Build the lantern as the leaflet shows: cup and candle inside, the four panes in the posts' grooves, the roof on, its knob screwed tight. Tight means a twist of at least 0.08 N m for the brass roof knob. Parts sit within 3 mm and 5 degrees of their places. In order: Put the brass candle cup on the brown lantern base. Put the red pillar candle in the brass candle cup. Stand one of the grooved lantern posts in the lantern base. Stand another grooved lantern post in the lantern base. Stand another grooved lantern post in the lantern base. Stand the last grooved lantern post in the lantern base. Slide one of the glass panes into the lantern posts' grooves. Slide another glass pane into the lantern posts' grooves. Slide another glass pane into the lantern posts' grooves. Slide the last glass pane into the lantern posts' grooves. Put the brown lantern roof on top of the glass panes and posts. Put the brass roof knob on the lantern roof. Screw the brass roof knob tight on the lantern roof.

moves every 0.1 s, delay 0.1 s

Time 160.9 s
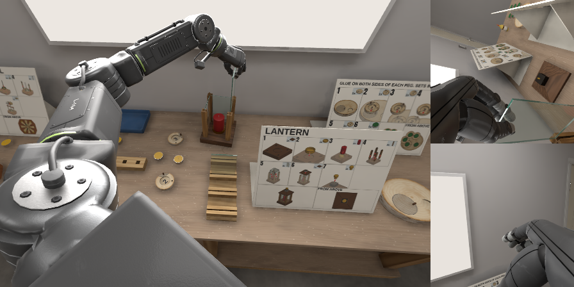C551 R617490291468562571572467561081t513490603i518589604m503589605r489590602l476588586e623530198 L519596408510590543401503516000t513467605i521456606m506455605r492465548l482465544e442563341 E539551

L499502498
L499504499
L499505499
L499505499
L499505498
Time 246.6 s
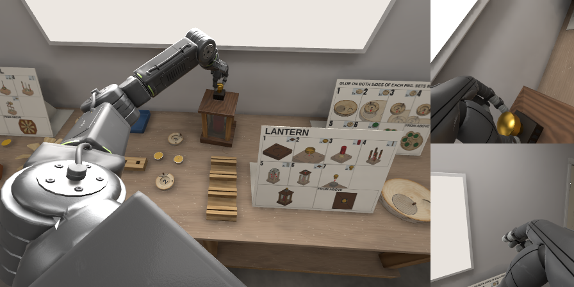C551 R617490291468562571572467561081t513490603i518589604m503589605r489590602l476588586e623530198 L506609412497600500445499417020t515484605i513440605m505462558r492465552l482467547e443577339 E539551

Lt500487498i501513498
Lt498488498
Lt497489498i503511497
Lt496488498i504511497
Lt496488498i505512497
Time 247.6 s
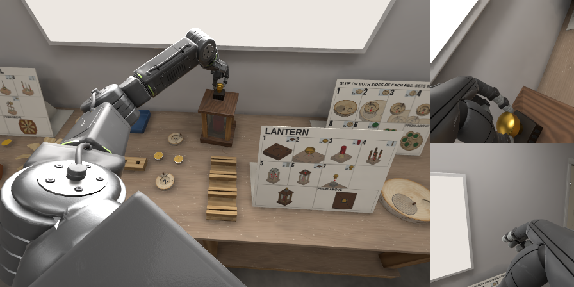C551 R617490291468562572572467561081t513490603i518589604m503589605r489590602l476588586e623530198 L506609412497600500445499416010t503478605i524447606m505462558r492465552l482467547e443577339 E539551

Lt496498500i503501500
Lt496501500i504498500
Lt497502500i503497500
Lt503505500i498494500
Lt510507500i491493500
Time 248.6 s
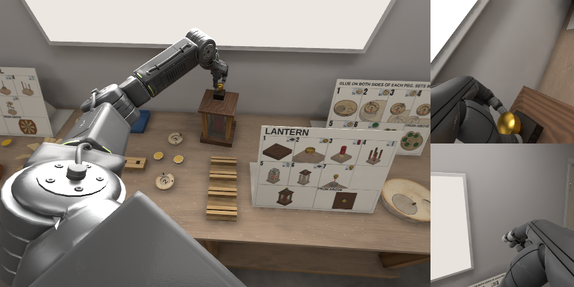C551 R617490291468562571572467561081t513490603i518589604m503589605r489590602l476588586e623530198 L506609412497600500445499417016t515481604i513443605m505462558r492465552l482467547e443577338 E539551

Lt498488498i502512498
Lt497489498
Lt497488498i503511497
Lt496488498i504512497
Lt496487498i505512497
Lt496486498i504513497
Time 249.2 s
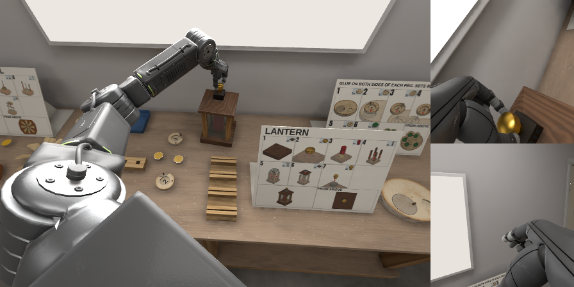C551 R617490291468562571572467561081t513490603i518589604m503589605r489590602l476588586e623530198 L506609412497600500445499416015t511481605i517444606m505462558r492465552l482467547e443577339 E539551

Lt497485498i502513497
Lt499485498i501513497
Lt500485498i499513496
Lt497497500i503502500
Lt496500500i504499500
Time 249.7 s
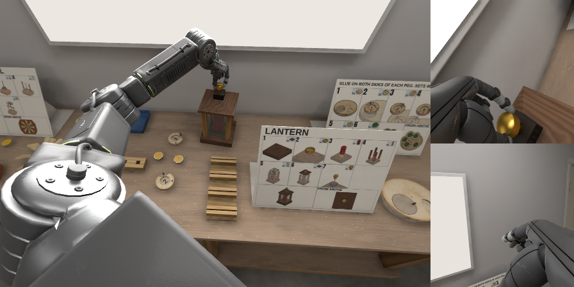C551 R617490291468562572572467561081t513490603i518589604m503589605r489590602l476588586e623530198 L506609412497600500445499416009t501476605i525448606m505462558r492465552l482467547e443577339 E539551

Lt497502500i504497500
Lt500503500i500496500
Lt507506500i494494500
Lt513507500i487494500
Lt515505500i486495500
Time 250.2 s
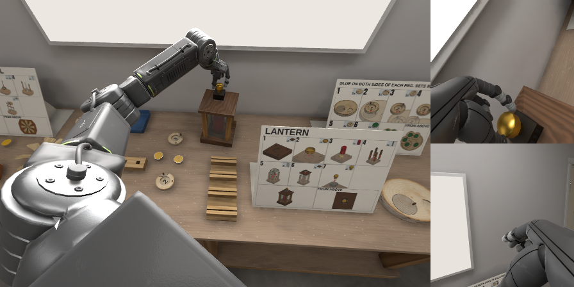C551 R617490291468562571572467561081t513490603i518589604m503589605r489590602l476588586e623530198 L506609412497600500445499417016t503481605i525443606m505462558r492465552l482467547e443577338 E539551

Lt511500499i490500499
Lt506493499i496507499
Lt502488498i500512498
Lt500487498i501513498
Lt497489498i502512497
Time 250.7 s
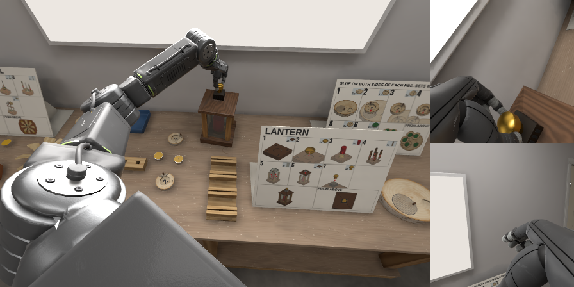C551 R617490291468562571572467561081t513490603i518589604m503589605r489590602l476588586e623530198 L506609412497600500445499417015t515481605i513444606m505462558r492465552l482467547e443577339 E539551

Li503512497
Lt496488498i504512497
Lt495487498i504512497
Lt496486498i504512497
L499500499t496485497i503513496
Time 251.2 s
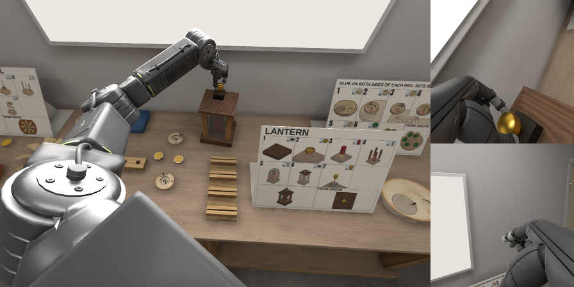C551 R617490291468562571572467561081t513490603i518589604m503589605r489590602l476588586e623530198 L506609412497600500445499417014t510480605i518444606m505462558r492465552l482467547e443577339 E539551

Lt498485498i502514497
Lt500485498i501514496
Lt502486498
Lt497499500i504500500
Lt496502500i503497500
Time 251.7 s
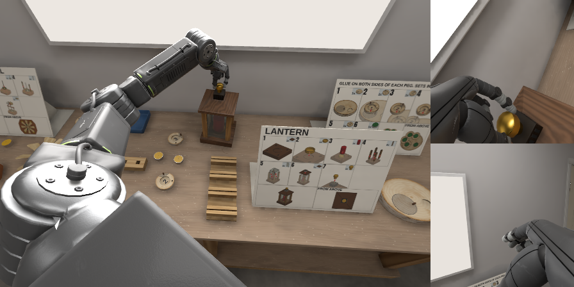C551 R617490291468562572572467561081t513490603i518589604m503589605r489590602l476588586e623530198 L506609412497600500445499416008t501476605i527449605m505462558r492465552l482467547e443577339 E539551

Lt498503500i502496500
Lt503505500i496494500
Lt511507500i490493500
Lt515506500i485494500
Lt513502500i488498500
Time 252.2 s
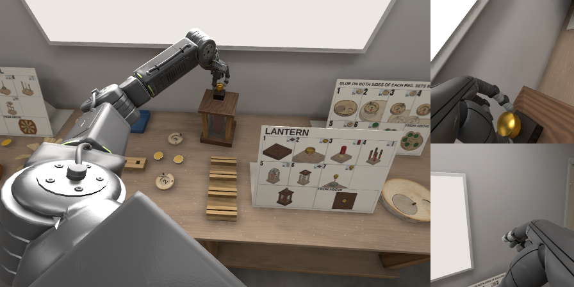C551 R617490291468562571572467561081t513490603i518589604m503589605r489590602l476588586e623530198 L506609412497600500445499417018t505482605i522441606m505462558r492465552l482467547e443577338 E539551

Lt507496499i493504499
Lt503490498i499511498
Lt501487498i501513498
Lt498488498i502512498
Lt497489498
Li503511497
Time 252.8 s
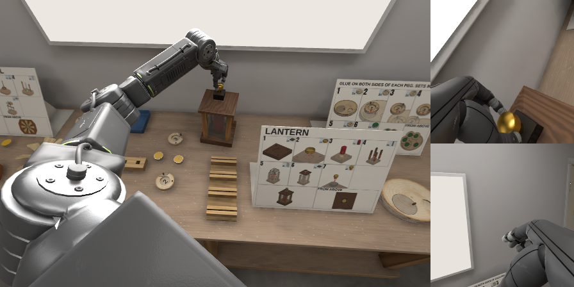C551 R617490291468562571572467561081t513490603i518589604m503589605r489590602l476588586e623530198 L506609412497600500445499417015t515481605i513444606m505462558r492465552l482467547e443577338 E539551

Lt496488498i504512497
Lt496487498i505512497
Lt496486498i504513497
Lt497485498i503513497
Lt499485498i501513497
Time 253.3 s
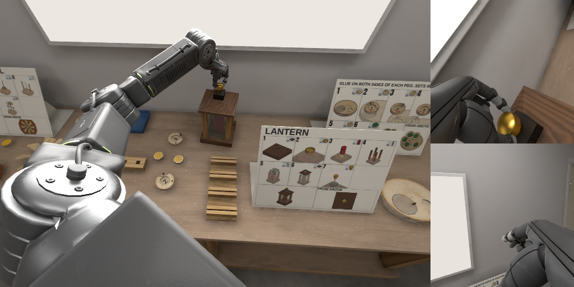C551 R617490291468562571572467561081t513490603i518589604m503589605r489590602l476588586e623530198 L506609412497600500445499416013t506479605i521446606m505462558r492465552l482467547e443577339 E539551

Lt500485498i499513496
Lt497497500i503502500
Lt496501500i504498500
Lt497502500i503497500
Lt501504500i499495500
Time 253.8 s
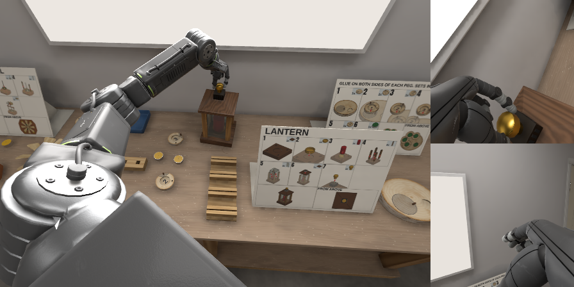C551 R617490291468562571572467561081t513490603i518589604m503589605r489590602l476588586e623530198 L506609412497600500445499416010t499477605i528448606m505462558r492465552l482467547e443577339 E539551

Lt508506500i492493500
Lt515507500i487494500
Lt515505500i486496500
Lt510499499i491502499
Lt504492499i496508499
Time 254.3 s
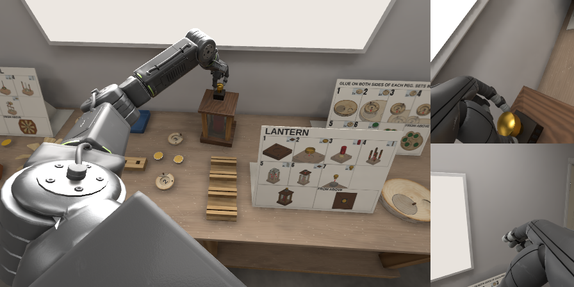C551 R617490291468562571572467561081t513490603i518589604m503589605r489590602l476588586e623530198 L506609412497600500445499417020t511484605i517440606m505462558r492465552l482467547e443577338 E539551

Lt501487498i500513498
Lt498488498i502513497
Lt497489498
Lt497489498i504512497
Lt496488498
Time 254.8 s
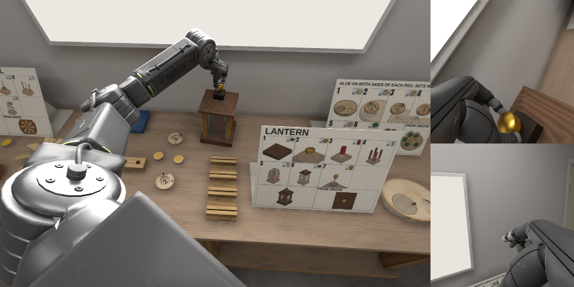C551 R617490291468562571572467561081t513490603i518589604m503589605r489590602l476588586e623530198 L506609412497600500445499417015t514481605i513444606m505462558r492465552l482467547e443577338 E539551

Lt496487498i504512497
Lt496486498i504512497
Lt497485498i504513497
Lt498485498i502514497
Lt500485498i500513497
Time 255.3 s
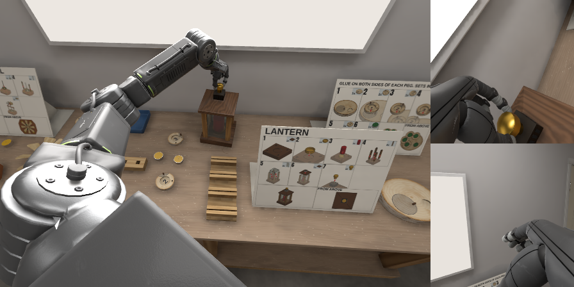C551 R617490291468562572572467561081t513490603i518589604m503589605r489590602l476588586e623530198 L506609412497600500445499416012t505478605i523446606m505462558r492465552l482467547e443577339 E539551

Lt497497500i503503500
Lt497500500i504500500
Lt496502500i503497500
Lt499502499i501496499
Lt505505500i495494500
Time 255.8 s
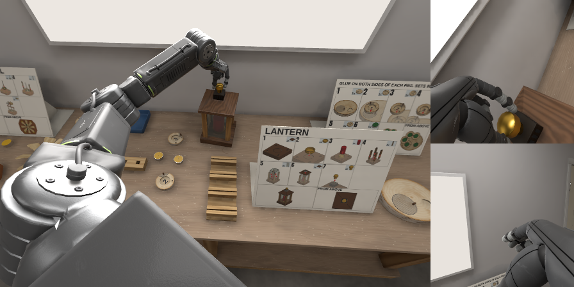C551 R617490291468562571572467561081t513490603i518589604m503589605r489590602l476588586e623530198 L506609412497600500445499416011t499478605i529447606m505462558r492465552l482467547e443577339 E539551

Lt512507500i488493500
Lt515506500i485495500
Lt512501499i489499499
Lt507495499i495506499
Lt502489498i499511498
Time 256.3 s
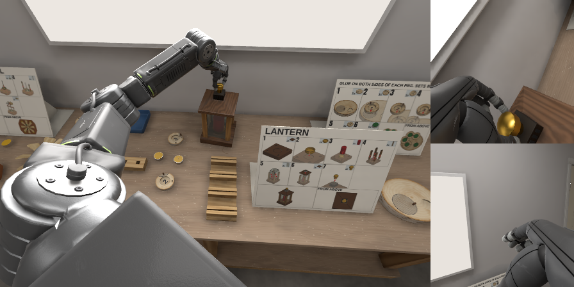C551 R617490291468562571572467561081t513490603i518589604m503589605r489590602l476588586e623530198 L506609412497600500445499417019t514483604i513440605m505462558r492465552l482467547e443577339 E539551

Lt500487498i501513498
Lt497489498
Lt497489498i503511497
Lt496488498i504512497
Lt496488498i505512497
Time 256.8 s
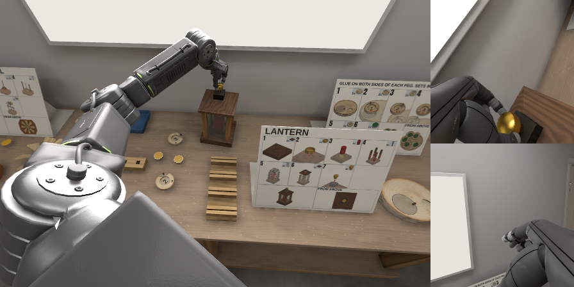C551 R617490291468562571572467561081t513490603i518589604m503589605r489590602l476588586e623530198 L506609412497600500445499417015t513481604i514444606m505462558r492465552l482467547e443577339 E539551

Lt496486498i504512497
Lt497486498i504513497
Lt498485498
Lt499485498i501513497
Lt501485498i499513496
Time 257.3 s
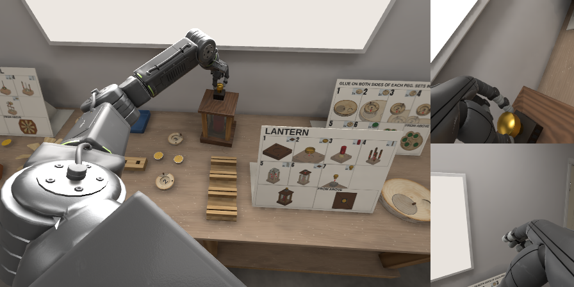C551 R617490291468562572572467561081t513490603i518589604m503589605r489590602l476588586e623530198 L506609412497600500445499416010t503477605i524447606m505462558r492465552l482467547e443577339 E539551

Lt497498500i504501500
Lt496501500i504498500
Lt497503500i502496500
Lt502505500i497494500
Lt510507500i491493500
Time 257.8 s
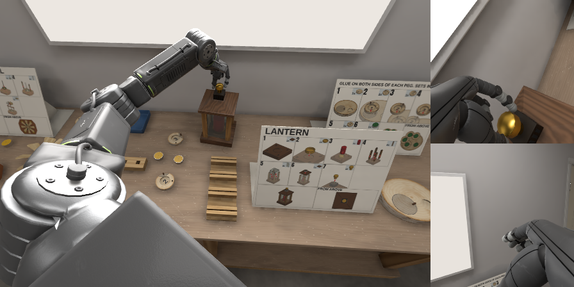C551 R617490291468562571572467561081t513490603i518589604m503589605r489590602l476588586e623530198 L506609412497600500445499416012t499479605i528445606m505462558r492465552l482467547e443577338 E539551

Lt515506500i486494500
Lt514503500i487498500
Lt508498499i492503499
Lt504491499i498510499
Lt501487498i501513498
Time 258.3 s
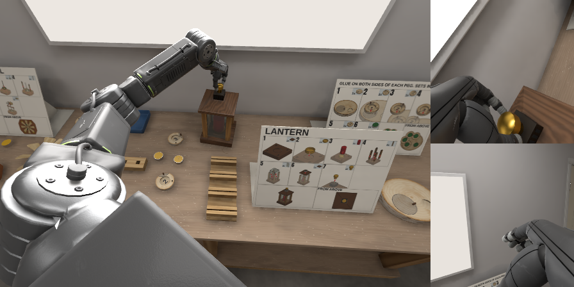C551 R617490291468562571572467561081t513490603i518589604m503589605r489590602l476588586e623530198 L506609412497600500445499417018t515482604i513442605m505462558r492465552l482467547e443577339 E539551

Lt498488498i502512497
L500500499t497489498
Li503512497
Lt496488498i504512497
Lt496487498i505512497
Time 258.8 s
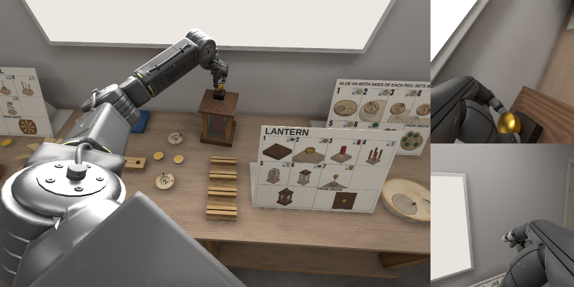C551 R617490291468562572572467561081t513490603i518589604m503589605r489590602l476588586e623530198 L506609412497600500445499416015t512481605i515444606m505462558r492465552l482467547e444577339 E539551

Lt496486498i504512497
Lt497485498i503513497
Lt499485498i502513497
L499500499t500485498i500513497
Lt497497500i503502500
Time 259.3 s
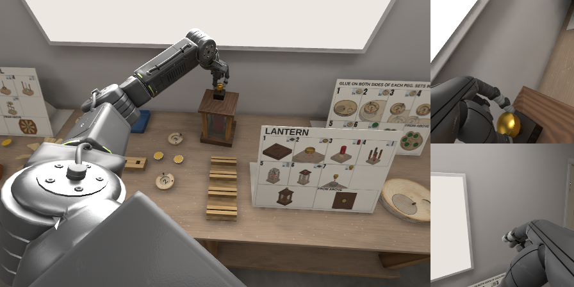C551 R617490291468562572572467561081t513490603i518589604m503589605r489590602l476588586e623530198 L506609412497600500445499416009t502477605i525449606m505462558r492465552l482467547e444577339 E539551

Lt497500500i504498500
Lt497502500i503497500
Lt500503500i500495500
Lt507506500i494494500
Lt513507500i487493500
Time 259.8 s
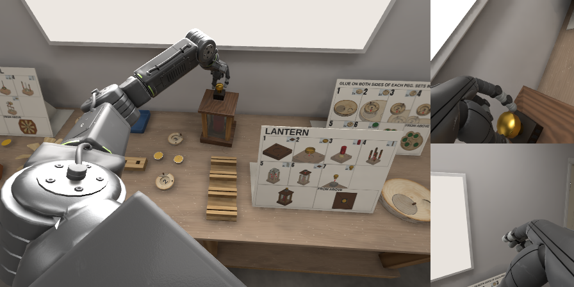C551 R617490291468562571572467561081t513490603i518589604m503589605r489590602l476588586e623530198 L506610412497600500445499417014t500480605i527444606m505462558r492465552l482467547e443577338 E539551

Lt515505500i485495500
Lt511500499i490500499
Lt506493499i496507499
Lt502488498i500513498
Lt500487498i501513498
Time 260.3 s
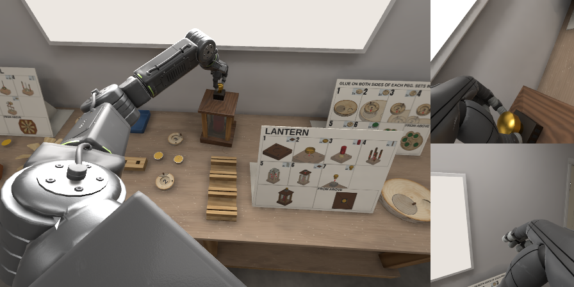C551 R617490291468562571572467561081t513490603i518589604m503589605r489590602l476588586e623530198 L506609412497600500445499417016t515481604i513443605m505462558r492465552l482467547e443577338 E539551

Lt497489498i502512497
Lt497489498i503511497
Lt496488498i504512497
Lt496487498i504512497
Lt496486498i504512497
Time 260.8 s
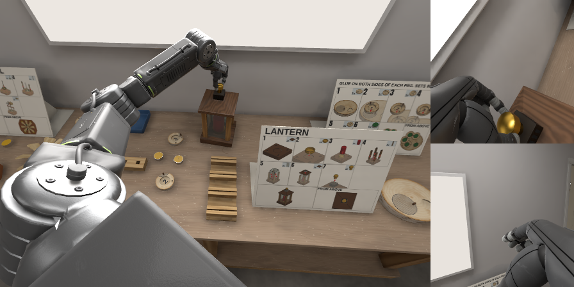C551 R617490291468562571572467561081t513490603i518589604m503589605r489590602l476588586e623530198 L506609412497600500445499417015t511481605i517444606m505462558r492465552l482467547e443577339 E539551

Lt497485498i504513497
Lt498485498i503513497
Lt499485498i500513497
Li498513497
Lt496499500i503500500
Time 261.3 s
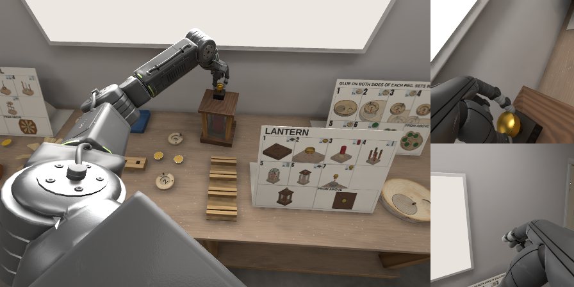C551 R617490291468562572572467561081t513490603i518589604m503589605r489590602l476588586e623530198 L506609412497600500445499416009t502477605i525448606m505462558r492465552l482467547e443577339 E539551

Lt496502500i504498500
Lt498503500i502496500
Lt504505500i497494500
Lt511507500i490493500
Lt515506500i485494500
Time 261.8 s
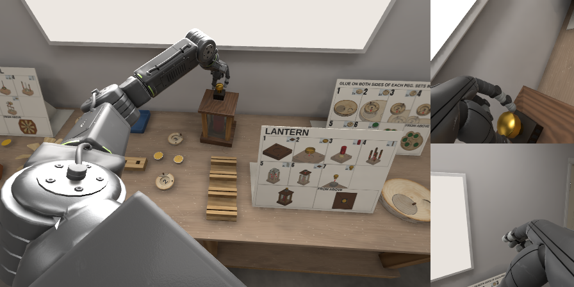C551 R617490291468562571572467561081t513490603i518589604m503589605r489590602l476588586e623530198 L506610412497600500445499417014t501480605i526444606m505462558r492465552l482467547e443577338 E539551

Lt513502499i488498499
Lt507496499i493504499
Lt503490498i499511498
Lt501487498i501513498
Lt498488498i502512497
